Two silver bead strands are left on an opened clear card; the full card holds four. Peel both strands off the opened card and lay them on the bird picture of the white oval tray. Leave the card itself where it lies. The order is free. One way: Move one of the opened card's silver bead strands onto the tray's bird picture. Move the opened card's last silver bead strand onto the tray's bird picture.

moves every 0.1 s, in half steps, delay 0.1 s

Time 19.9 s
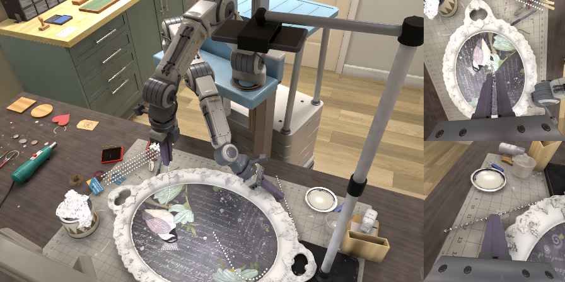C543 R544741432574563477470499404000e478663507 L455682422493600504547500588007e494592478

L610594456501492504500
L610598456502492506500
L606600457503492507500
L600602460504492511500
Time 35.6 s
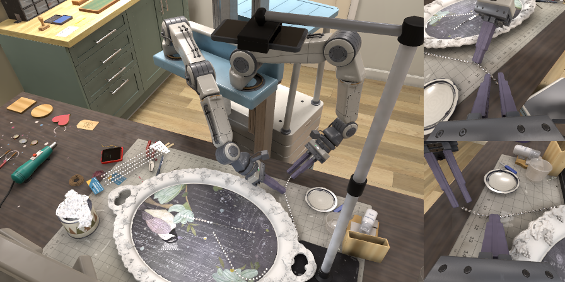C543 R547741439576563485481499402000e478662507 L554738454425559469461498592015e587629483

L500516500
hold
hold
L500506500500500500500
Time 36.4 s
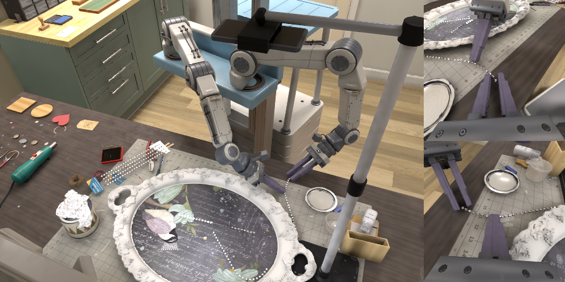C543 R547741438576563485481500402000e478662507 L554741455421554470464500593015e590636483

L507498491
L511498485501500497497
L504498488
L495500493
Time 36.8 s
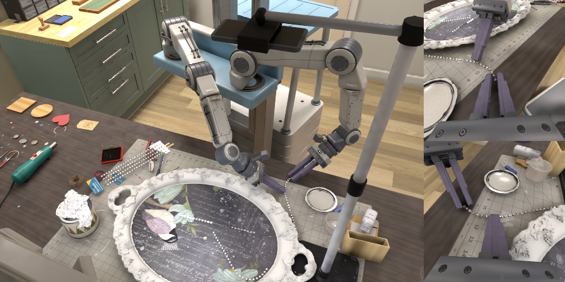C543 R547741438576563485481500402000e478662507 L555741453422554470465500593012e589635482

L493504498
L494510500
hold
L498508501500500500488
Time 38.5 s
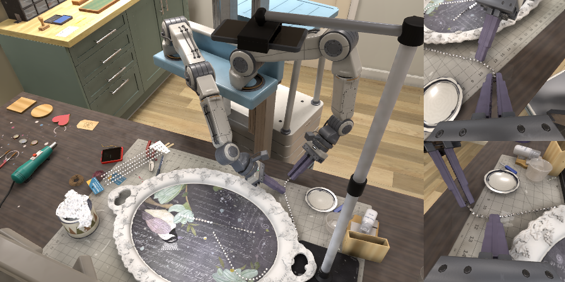C543 R547741438576563485481500402000e478662507 L555738452438573470456500590007e582622480

L500480494522478462500
L500478494522478462500
L500476496521478466500
L500472494520480469500
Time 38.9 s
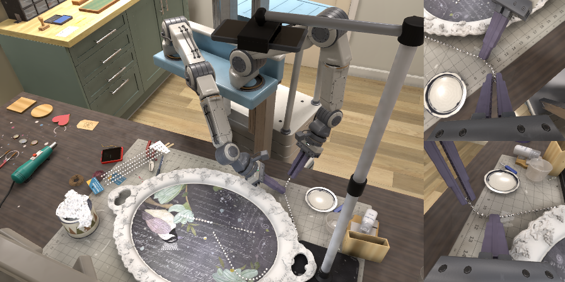C543 R547741438576563485481500402000e478662507 L555735451458586473446500584007e572609478

L498470494521480471500
L497470493522482472500
L495470493522482474500
L496468491519482476500
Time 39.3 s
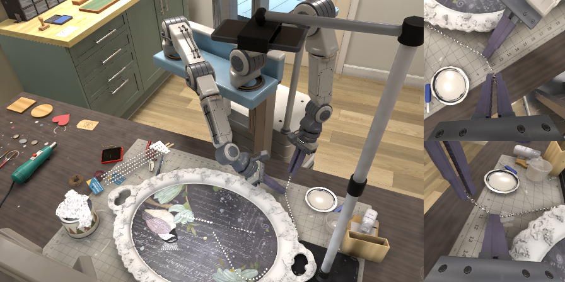C543 R547741438576563485481500402000e478662507 L554730450474595480438500578007e560600477

L496466489516484479500
L496464484511486485500
L496464484510488488500
L497462482509488490500
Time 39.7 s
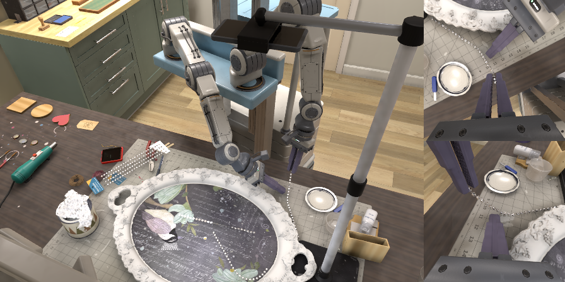C543 R547741438576563485481500402000e478662507 L554725449486598487431500573007e550594478

L495460482510488492500
L495460482510488492500
L495458481510488492500
L495456481508488493500
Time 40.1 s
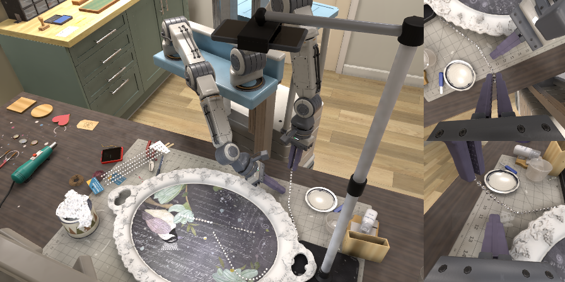C543 R547741438576563485481500402000e478662507 L553719446491599491427500569007e544590480

L495456476508490493500
L496456472
L498458467
L499458464
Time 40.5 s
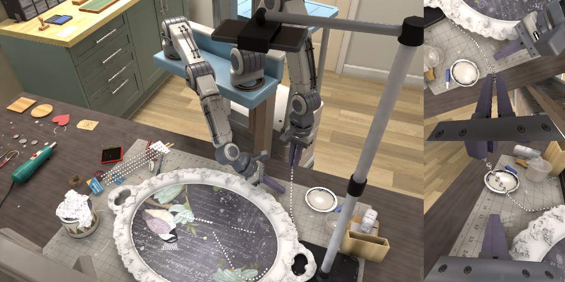C543 R547741438576563485481500402000e478662507 L552712442495600494424500565007e539587482

L498458460
L497458458
L497458458
L499456458
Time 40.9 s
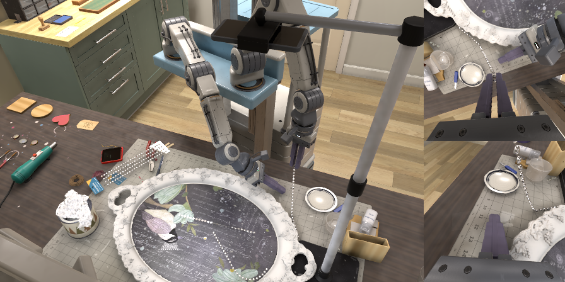C543 R547741438576563485481500402000e478662507 L552705436496600495424500565007e537586483

L499456458
L498454456
L498454456
L497454454
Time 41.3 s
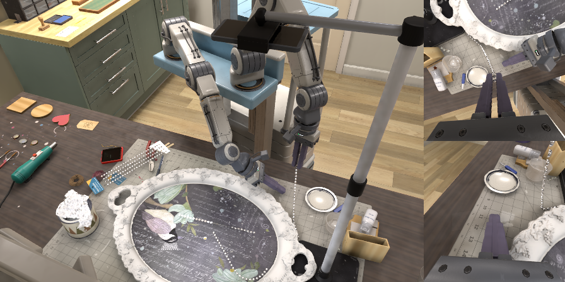C543 R547741438576563485481500402000e478662507 L552698429496600495424500565007e536585483

L497454454
L499452453
L506448459
L512446465
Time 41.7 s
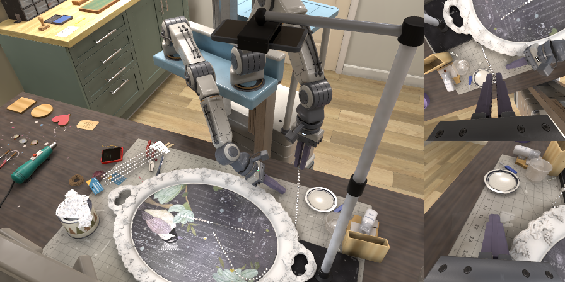C543 R547741438576563485481500402000e478662507 L551691422496600495424500565007e535585483

L515454471
L513466478
L509480484
hold
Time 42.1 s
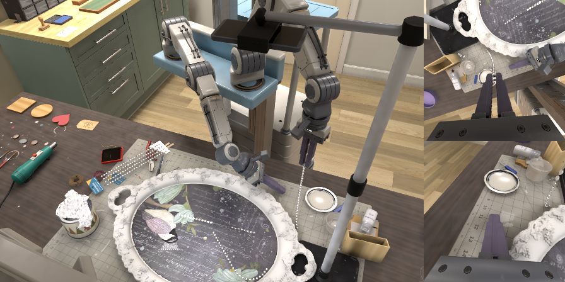C543 R547741438576563485481500402000e478662507 L553684418495600495424500565007e535586482

hold
hold
hold
hold
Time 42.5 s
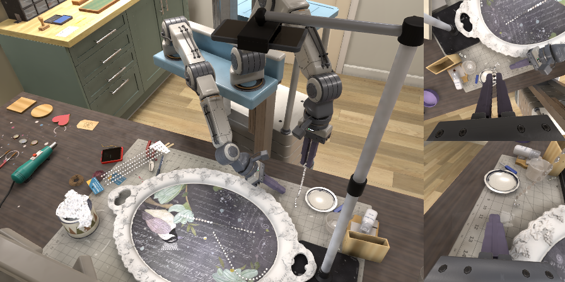C543 R547741438576563485481500402000e478662507 L554683417496600495424500565007e535586482

L498484501
L496468500
L489452498500504500500
L479446495500506500500
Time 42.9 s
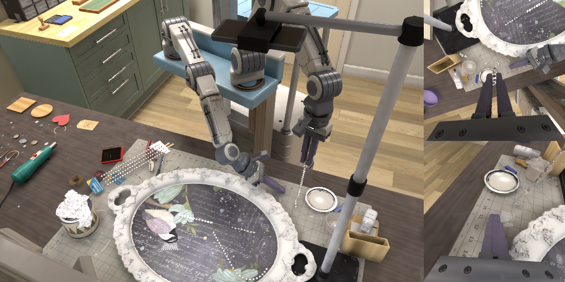C543 R547741438576563485481500402000e478662507 L553680417496600495424500565007e535585483

L462444491500512500500
L446444488500518500500
L426446485500526500500
L409450481500532500500
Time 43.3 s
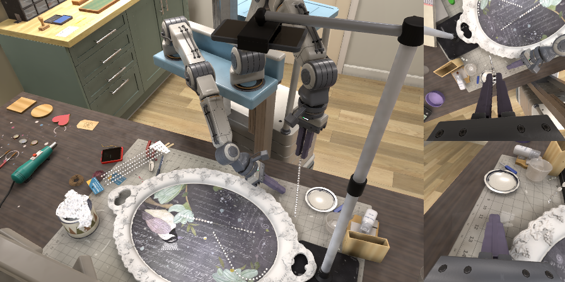C543 R547741438576563485481500402000e478662507 L548672416495600495428500570007e532584485

L390460482500538500500
L375472481500542500500
L363486488501546502500
L356496493501550502500
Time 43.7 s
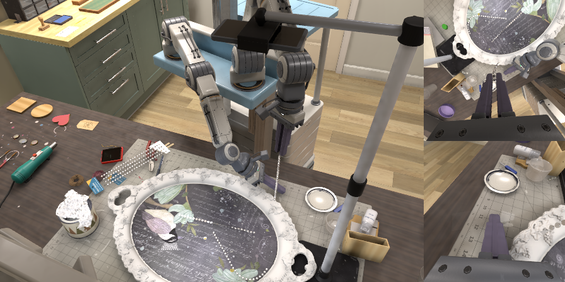C543 R547741438576563485481500402000e478662507 L531666413495600496444501583007e526583486

L351504503501552502500
L351508514500552500500
L351510525500552500500
L353510535500552500500
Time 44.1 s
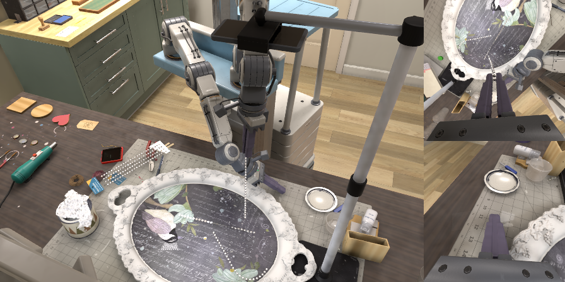C543 R547741438576563485481500402000e478662507 L508666414494600498469500595007e519583485

L354512543501552502500
L355512551501554502500
L354514556501554502500
L355514558501554502500
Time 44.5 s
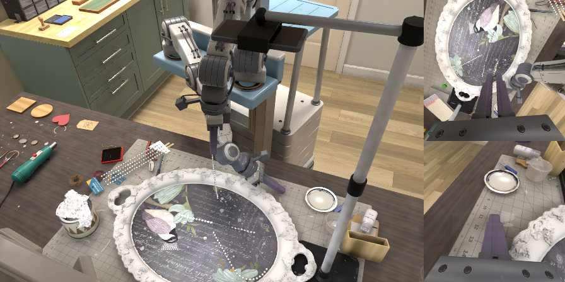C543 R547741438576563485481500402000e478662507 L485668420494600499497500600007e511582487

L359516556500552500500
L364516554500550500500
L379520548500546500500
L400524540501542502500
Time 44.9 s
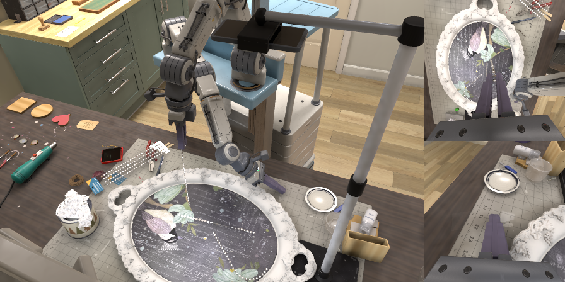C543 R547741438576563485481500402000e478662507 L463670429494600501525500597007e502583489

L432530528501536502500
L461536515501530502500
L494544502501524502500
L522552490501516502500
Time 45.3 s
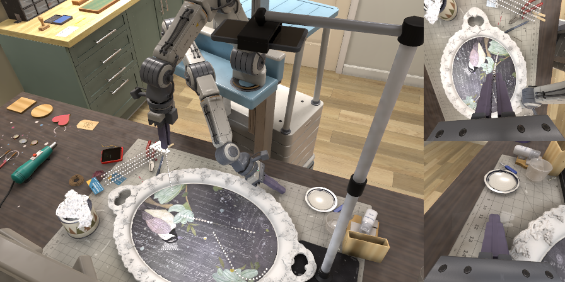C543 R547741438576563485481500402000e478662507 L452675433494600503543500590007e496586488

L555562477
L580574467503502501500
L598582460503498501500
L606588457501494504500
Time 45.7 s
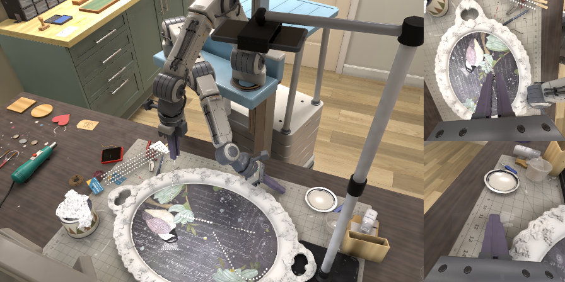C543 R547741438576563485481500402000e478662507 L460684430493600504548500588007e497587485

L610594456501492504500
L608598457502492506500
L606602457504490509500
L602602459505490513500
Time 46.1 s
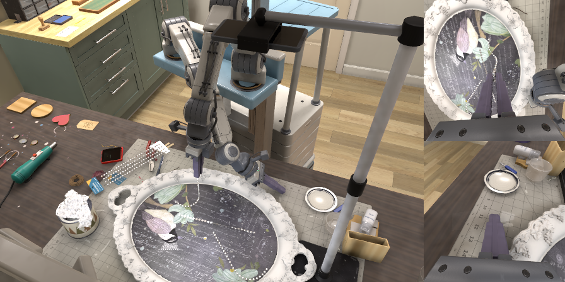C543 R547741438576563485481500402000e478662507 L477699423490599505544500590007e502591476

L599600462506490517500
L595598464508492521500
L592596465510492526500
L590592466511490530500
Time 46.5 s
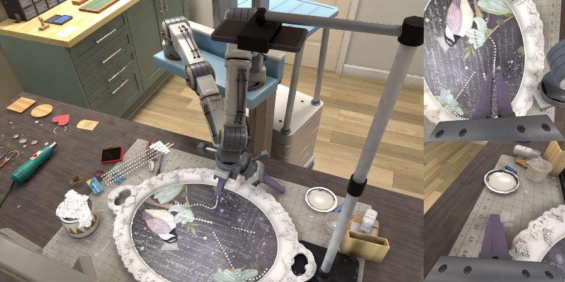C543 R547741438576563485481500402000e478662507 L492715417481598508540500592007e511599465

L585588465514490535500
L580580467514490537500
L573572472515492539500
L564564476512492538500
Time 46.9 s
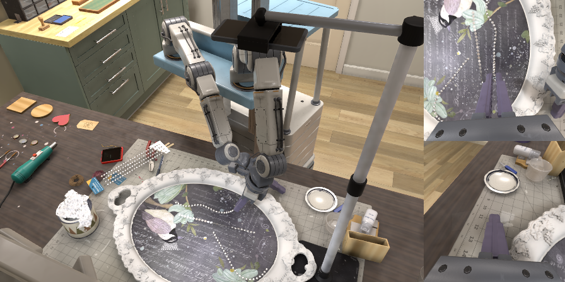C543 R547741438576563485481500402000e478662507 L505728412463592514535500594007e524613453

L554554479510494532500
L545544483508494527500
L534534487508496521500
L526526490506498517500
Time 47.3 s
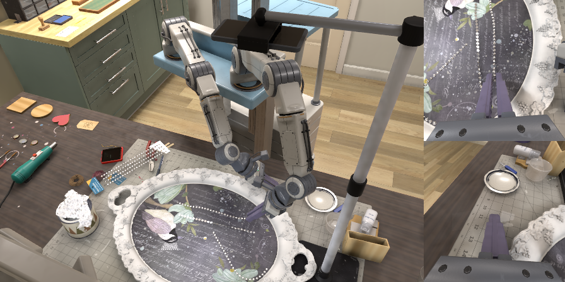C543 R547741438576563485481500402000e478662507 L514736409447583518532500595007e536629447

L515516494
hold
L502504499
hold
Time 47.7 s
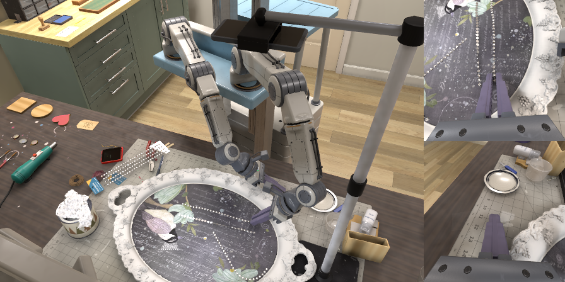C543 R547741438576563485481500402000e478662507 L516739408442579519531500595007e541636446

hold
hold
L500500500500500500513
hold
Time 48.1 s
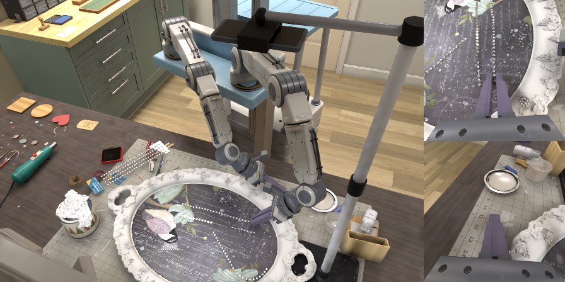C543 R547741438576563485481500402000e478662507 L516739408442579519531500595007e541637446

hold
hold
R498518507 L502498499
R498510507 L501490497
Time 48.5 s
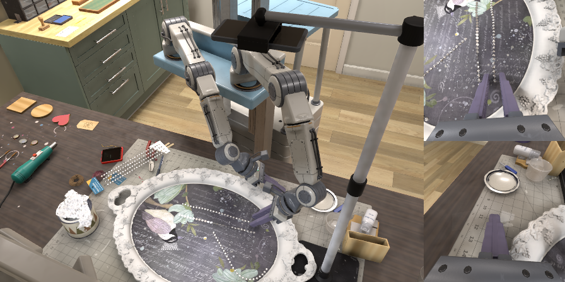C543 R547741438576563485481500402000e478662507 L516739408442579519531500595020e541637446

R498496505 L501476497
R494476507502500506500 L503456497
R489450504501500508500 L507436497
R480424503501500515500 L518416495501498502500
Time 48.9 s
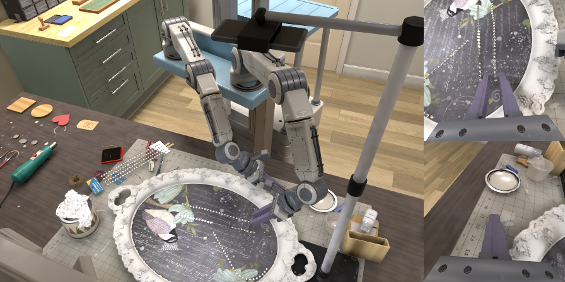C543 R546740439575565486481500402000e478660507 L517735408442579519531500595020e541635446

R470412505503500520500 L527404492501498504500
R462416508504500522500 L532404490502500506500
R463424510506500521500 L532414490
R469442508505500518500 L525432493
